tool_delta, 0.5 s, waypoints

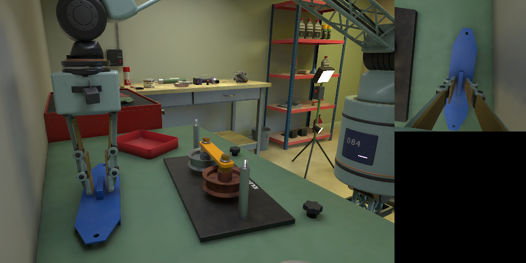R -220 269 537, 0 100 0, -96 0 -28, 31. Camera 314, 0 28 96, 100 0 0

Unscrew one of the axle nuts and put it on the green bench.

R503489446500500500497
